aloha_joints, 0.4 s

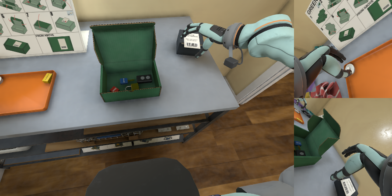R joints 40 85 -24 126 77 -38 35, 516 -219 1010, 37 27 -89, 72 52 46, 70, tips 12 -2 105, 18 81 106, 3 80 106. L joints 102 89 -117 75 111 -35 32, 582 552 911, -1 0 -100, -96 -28 1, 34, tips 13 -15 104, 17 -62 105, 4 -62 105. Torso joints 199. Base. Head -8 50. Camera 160 -10 1303, 49 -9 -86, -14 -99 3
[1.772, 1.550, -2.049, 1.305, 1.931, -0.607, 0.555, 0.42, 0.013, -0.015, 0.104, 0.017, -0.062, 0.105, 0.004, -0.062, 0.105, 0.701, 1.489, -0.424, 2.191, 1.345, -0.656, 0.609, 0.87, 0.012, -0.002, 0.105, 0.018, 0.081, 0.106, 0.003, 0.080, 0.106, 0.199, 0.000, 0.000, 0.000, -0.139, 0.865]

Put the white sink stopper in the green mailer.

[1.644, 1.508, -1.933, 1.109, 2.174, -0.629, 0.258, 0.42, 0.013, -0.016, 0.104, 0.017, -0.061, 0.105, 0.004, -0.062, 0.106, 0.699, 1.491, -0.423, 2.192, 1.345, -0.655, 0.610, 0.87, 0.012, -0.001, 0.105, 0.018, 0.081, 0.106, 0.003, 0.080, 0.106, 0.199, 0.000, 0.000, 0.000, -0.138, 0.865]
